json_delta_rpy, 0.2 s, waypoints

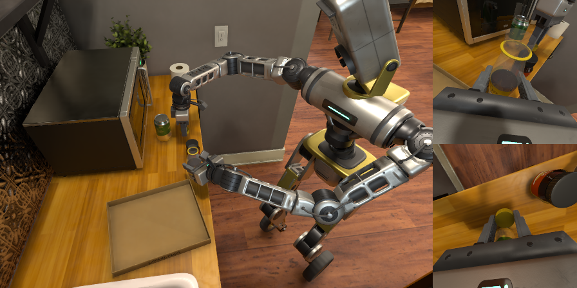R 415 -437 63, 2 1 -100, 53 85 2, 37. L 480 -265 67, 13 -92 -37, -99 -14 0, 52. Camera 766 292 793, -40 -57 -71, -82 57 0

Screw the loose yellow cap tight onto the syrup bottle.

{"right": {"position": {"x": 3.4, "y": 10.2, "z": 52.4}, "rotation": {"roll": 0.1, "pitch": -1.5, "yaw": 9.1}, "grip": 0.29}, "left": {"position": {"x": 0.0, "y": 0.2, "z": 0.0}, "rotation": {"roll": 0.0, "pitch": 0.1, "yaw": 0.0}, "grip": 0.45}}
